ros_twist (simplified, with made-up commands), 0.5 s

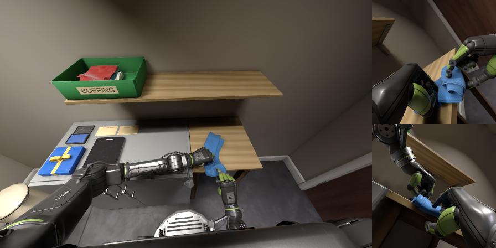R 319 -185 798, 91 9 -40, 40 -3 92, 21, tips 16 21 124, 15 72 125, 6 43 74, -10 40 66, -21 39 60. L 379 -161 813, 16 -48 -87, -25 83 -50, 0, tips 21 -44 80, 17 -50 125, 6 -43 74, -10 -40 66, -22 -38 60. Base. Camera 99 -7 1441, 67 -5 -74, -8 -100 0

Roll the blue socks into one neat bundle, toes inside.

right_twist: {linear: {x: -0.001, y: -0.001, z: 0.004}, angular: {x: 0.00, y: -0.08, z: 0.00}}
right_gripper: {position: 0.014}
right_thumb: {thumb_x: -0.001, thumb_y: 0.010, thumb_z: -0.002}
right_index: {index_x: 0.000, index_y: -0.008, index_z: -0.001}
right_middle: {middle_x: 0.000, middle_y: 0.000, middle_z: 0.000}
right_ring: {ring_x: 0.000, ring_y: 0.001, ring_z: -0.001}
right_little: {little_x: 0.001, little_y: 0.000, little_z: -0.001}
left_twist: {linear: {x: -0.005, y: 0.001, z: 0.000}, angular: {x: 0.00, y: 0.00, z: 0.00}}
left_gripper: {position: 0.000}
left_thumb: {thumb_x: 0.000, thumb_y: 0.000, thumb_z: 0.000}
left_index: {index_x: 0.002, index_y: 0.005, index_z: -0.002}
left_middle: {middle_x: 0.000, middle_y: 0.000, middle_z: 0.000}
left_ring: {ring_x: 0.000, ring_y: 0.000, ring_z: 0.000}
left_little: {little_x: 0.000, little_y: 0.000, little_z: 0.000}
cmd_vel: {linear: {x: 0.000, y: 0.000}, angular: {z: 0.000}}
